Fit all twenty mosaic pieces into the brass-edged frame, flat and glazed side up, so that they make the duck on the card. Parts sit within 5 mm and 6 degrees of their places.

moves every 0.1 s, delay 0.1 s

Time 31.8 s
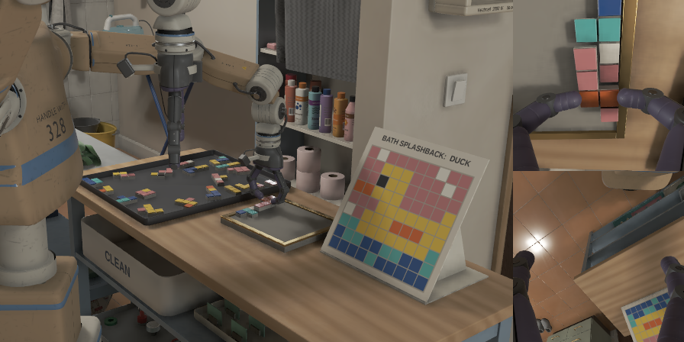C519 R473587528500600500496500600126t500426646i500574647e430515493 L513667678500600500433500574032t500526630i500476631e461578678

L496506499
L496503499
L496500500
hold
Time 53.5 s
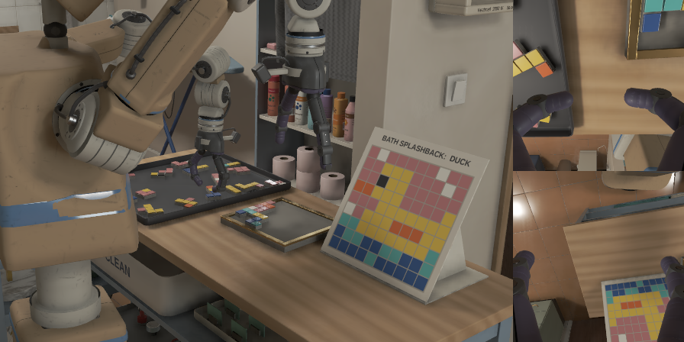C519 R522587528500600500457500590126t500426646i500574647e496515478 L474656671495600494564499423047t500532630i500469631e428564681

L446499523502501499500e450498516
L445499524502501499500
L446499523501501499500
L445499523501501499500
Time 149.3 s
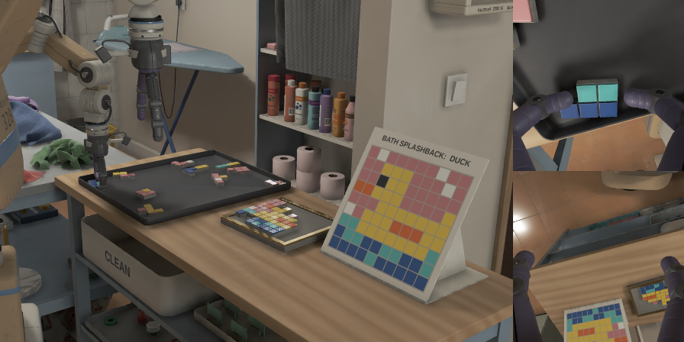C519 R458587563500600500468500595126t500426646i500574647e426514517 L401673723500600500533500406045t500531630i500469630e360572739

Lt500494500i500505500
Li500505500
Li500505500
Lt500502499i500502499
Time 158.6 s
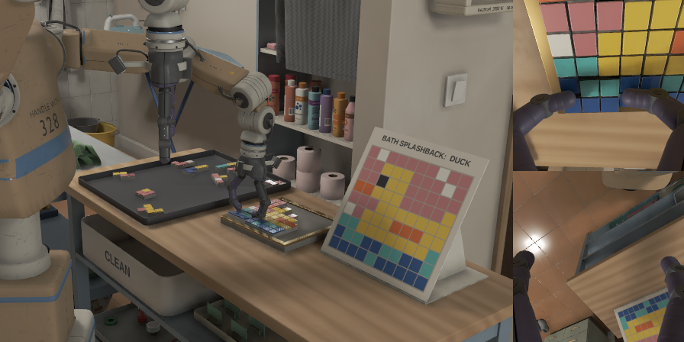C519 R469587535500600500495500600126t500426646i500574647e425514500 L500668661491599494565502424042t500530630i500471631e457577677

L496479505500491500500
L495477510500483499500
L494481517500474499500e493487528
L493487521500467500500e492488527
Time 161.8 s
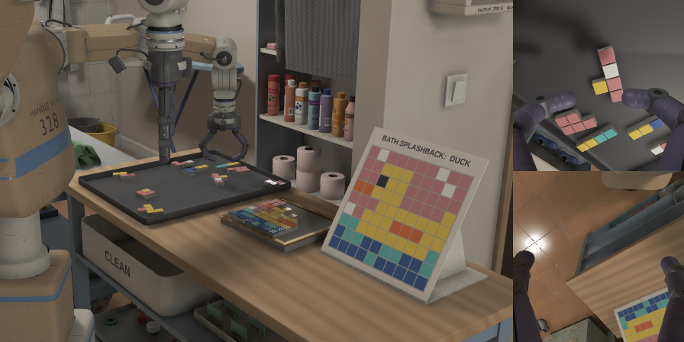C519 R469587536500600500495500600126t500426646i500574647e425514500 L484661737500600500400500491042t500530630i500471631e436575721

L498518501501492499500
L498515500501498499500
L499509499
L499504498e504502496
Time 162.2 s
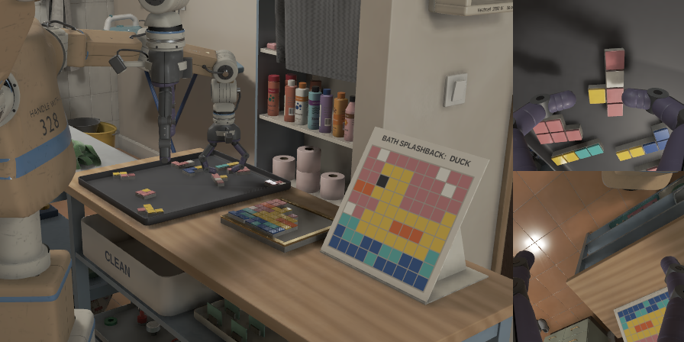C519 R469587536500600500495500600126t500426646i500574647e425514500 L484670739500600500403500475042t500530630i500471631e438580719

L498501498500500500500e502500497
hold
hold
hold
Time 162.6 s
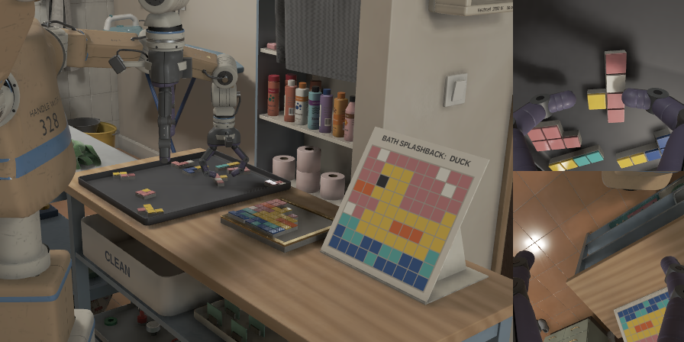C519 R469587536500600500495500600126t500426646i500574647e425514500 L484672739500600500403500475042t500530630i500471631e438581718

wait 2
L499497497
hold
L499498497
hold
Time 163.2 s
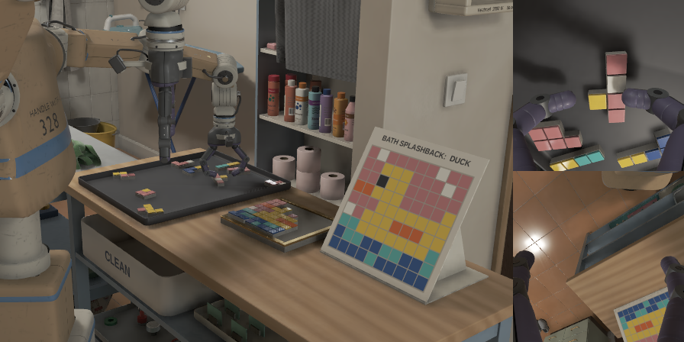C519 R469587536500600500495500600126t500426646i500574647e425514500 L484672739500600500403500475042t500530630i500471631e438581718

hold
L494492501500499500500t500502500i500497500
L490488503500498500500
L491496502
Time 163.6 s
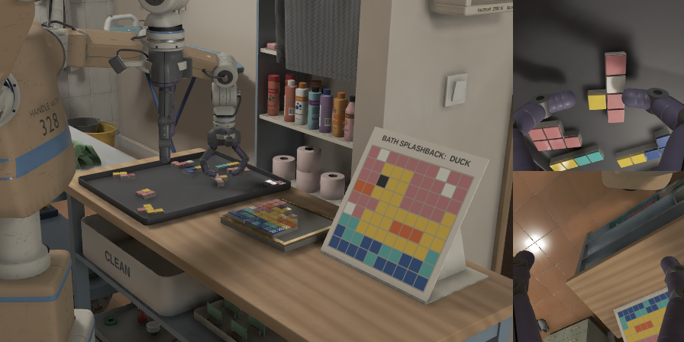C519 R469587536500600500495500600126t500426646i500574647e425514500 L484671739500600500403500475042t500530630i500471631e438580719

L494506500500499500500
L496506499
hold
hold
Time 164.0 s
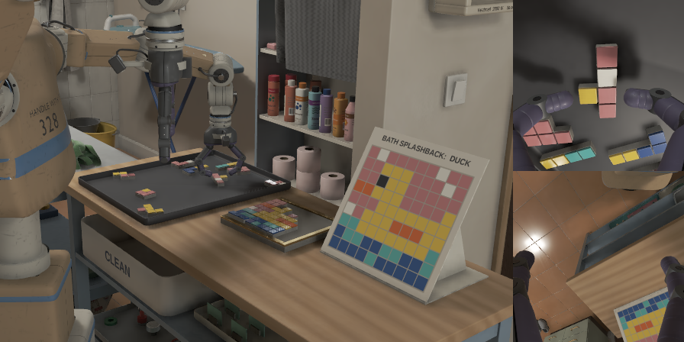C519 R469587536500600500495500600126t500426646i500574647e425514500 L482672740500600500404500473046t500532630i500468631e435580721

hold
L499501499t500497500i500504500
L499504500
Lt500494500i500505500
Lt500494500i500505500
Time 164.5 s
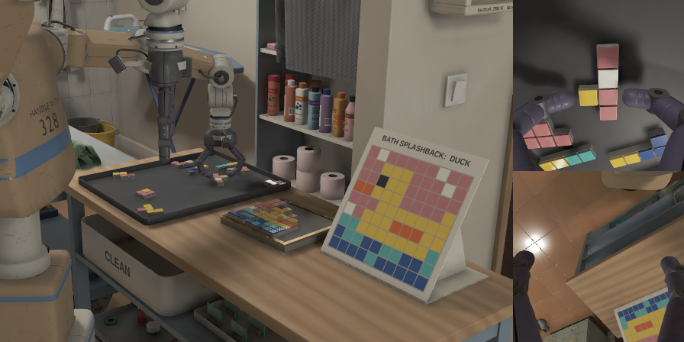C519 R469587536500600500495500600126t500426646i500574647e425514500 L482673740500600500404500473042t500529630i500471631e436581721

L498498498i500505500
Lt500497500i500505500
Lt500502500i500501500
Lt500500499i500504498
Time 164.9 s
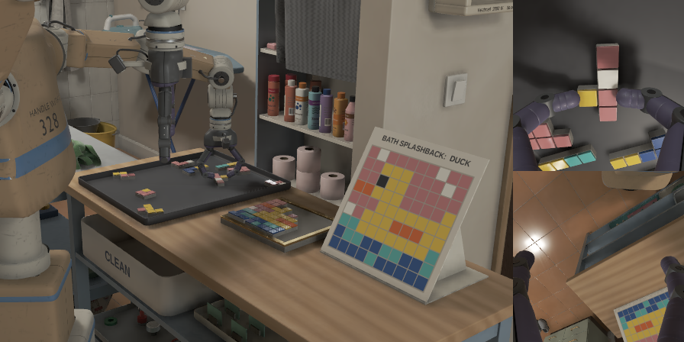C519 R469587536500600500495500600126t500426646i500574647e425514500 L482673740500600500404500473033t500525630i500475631e436581721

Lt500499498i500506497
hold
Lt500496499i500507498
Lt500495499
L498497499i500508497
L498495499t500494498i500509497
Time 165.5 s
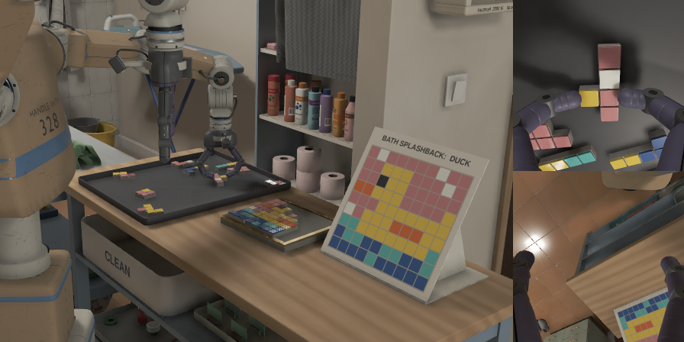C519 R469587536500600500495500600126t500426646i500574647e425514500 L482673740500600500404500473033t500526630i500476631e436581721

L498492498500504500500
L499489498500509500500
L499486499501520499500
L498484498500531500500
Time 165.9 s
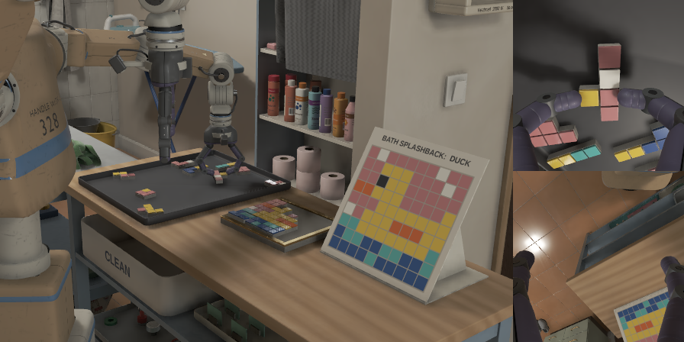C519 R469587536500600500495500600126t500426646i500574647e425514500 L482670740500600500401500484032t500526630i500477631e436580721

L498483498500535500500
L499483497500535500500
L498484496500535500500
L498485494500535500500
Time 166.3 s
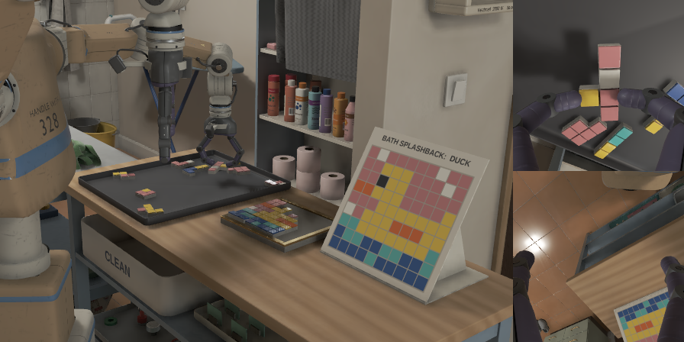C519 R469587536500600500495500600126t500426646i500574647e425514500 L482664740500600500407500536032t500526630i500477631e434574723

L498486491500536500500
L498488489500536501500e502487498
Re502501502 L499492487501535501500e502488498
L499494485500536500500e502490498
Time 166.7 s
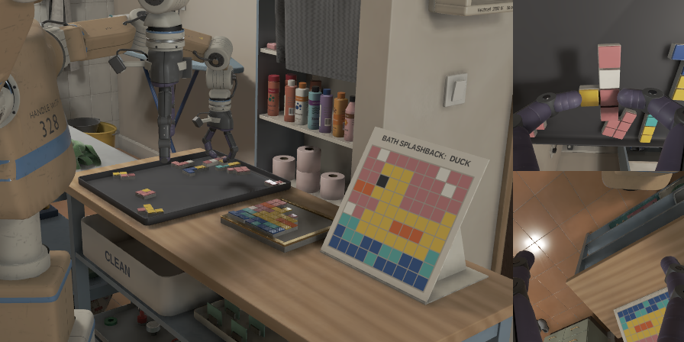C519 R469587536500600500495500600126t500426646i500574647e425515500 L482659736500600500439500579032t500526630i500477631e432569725

L499496484500535500500e502493498
L499498485500534500500e502499499
L499497485500534500500e502501498
L498497485500533500500e502498498
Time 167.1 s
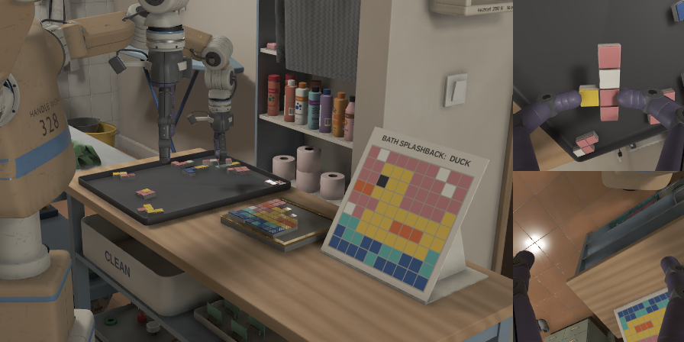C519 R469587536500600500495500600126t500426646i500574647e425515500 L482658730500600500489500599032t500526630i500477631e432566725

L499496487500522500500
L499495490500509500500
L499495494
L499496497
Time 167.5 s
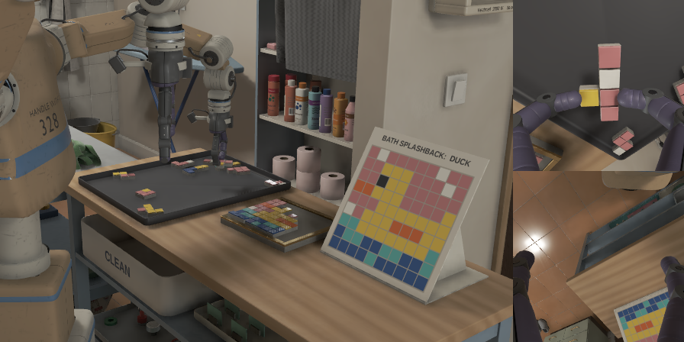C519 R469587536500600500495500600126t500426646i500574647e425514500 L482657725500600500516500599032t500526630i500477631e432565725

L499497498500500500500
hold
hold
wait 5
B501499496
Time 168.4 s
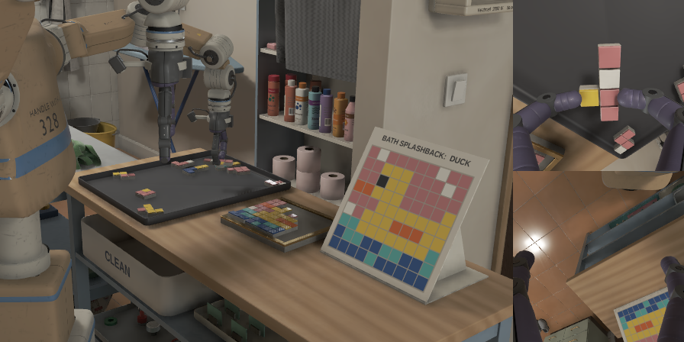C519 R469587536500600500495500600126t500426646i500574647e425514500 L482657725500600500516500599032t500526630i500477631e432564725

B503497483
L500498499 B505494466
B506491451
B508489442
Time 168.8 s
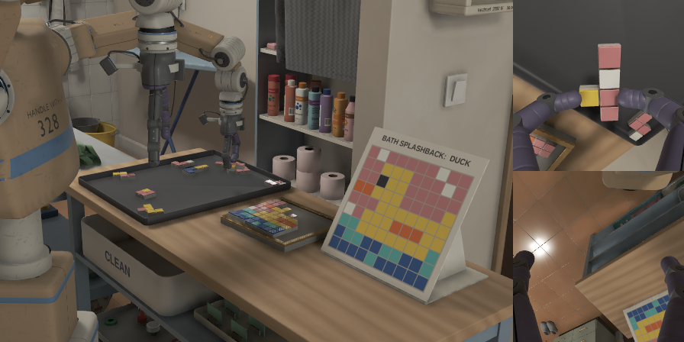C519 R465587528500600500503500600126t500426646i500574647e421515496 L493657716500600500524500597032t500526630i500477631e440564720

B509488439
B508488440
B507491449
B505493462
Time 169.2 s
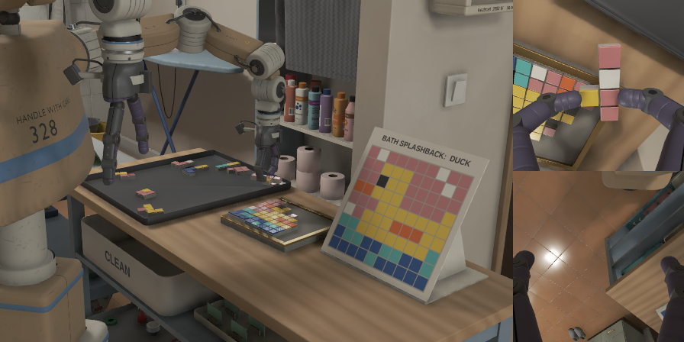C519 R455587509500600500521500598126t500426646i500574647e406515486 L515657688500600500541500591032t500526630i500477631e464564703

B503496479
hold
hold
hold
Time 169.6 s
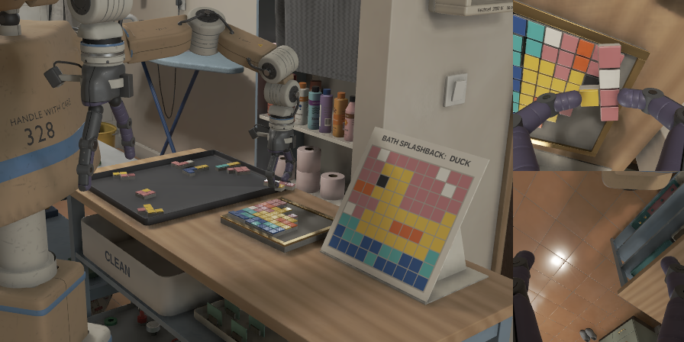C519 R451587504500600500526500597126t500426646i500574647e399514483 L521657680500600500546500589032t500526630i500477631e473564695

hold
hold
hold
hold
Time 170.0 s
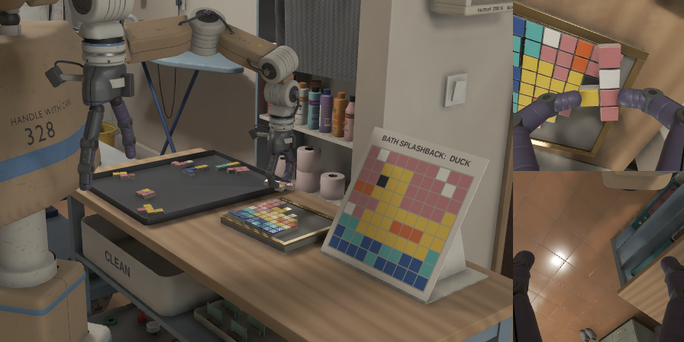C519 R451587504500600500526500597126t500426646i500574647e399514483 L521657680500600500545500589032t500526630i500477631e473564695

L500499500500502500500
L508503501500511500500
L516509502500521499500
L514515502500523499500e511517483
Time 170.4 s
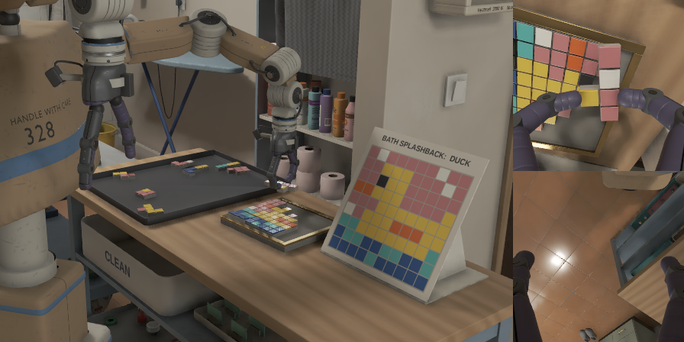C519 R451587504500600500526500597126t500426646i500574647e399514483 L524658681500600500556500583032t500526630i500477631e475565693

L507517502500520500500e508521486
L501514501500513500500
L499508500501506499500
L498502500
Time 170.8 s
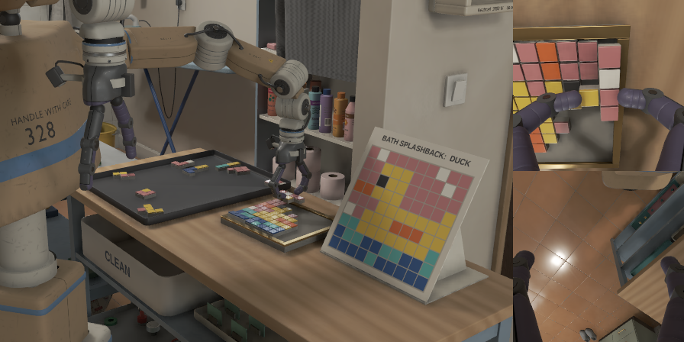C519 R451587504500600500526500597126t500426646i500574647e399514483 L527666682500600500575500566032t500526630i500477631e478572687

L498499499500500499500
hold
hold
L499499499
L500500499
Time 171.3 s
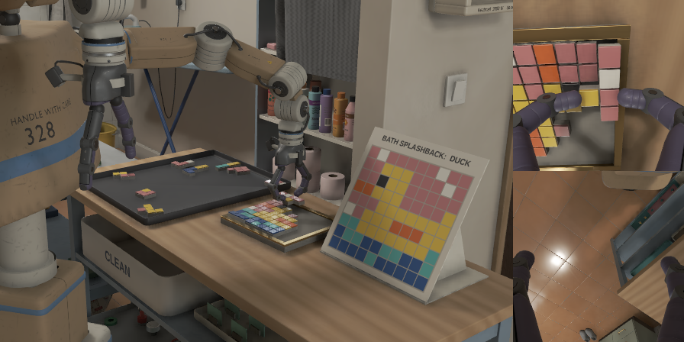C519 R451587504500600500526500597126t500426646i500574647e399514483 L527666681501600500575500566032t500526630i500477631e477572688

L499502499500500501500
L498503500
L497503500
L497501499
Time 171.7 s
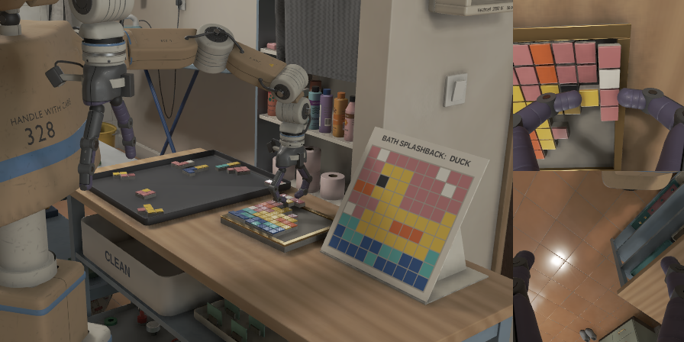C519 R451587504500600500526500597126t500426646i500574647e399514483 L528668681500600500575500566032t500526630i500477631e478573686

L497501498
L498501499
L498500500
hold
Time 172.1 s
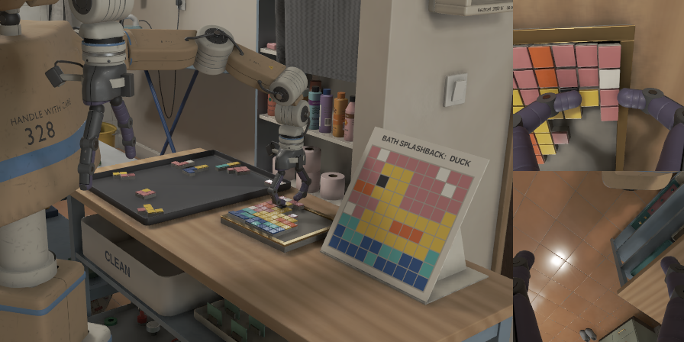C519 R451587504500600500526500597126t500426646i500574647e399514483 L527669681500600500575500566032t500526630i500477631e478574686

L498498500
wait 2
Lt500495498i500507498
Lt500498499i500502499
Lt500501500i500499500
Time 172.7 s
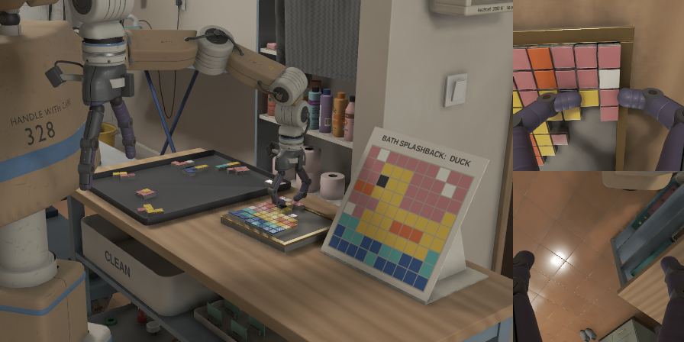C519 R451587504500600500526500597126t500426646i500574647e399514483 L527669681500600500575500566032t500526630i500477631e478574687

Lt500504500i500497500
Lt500505500i500495500
Lt500503500i500495500
hold
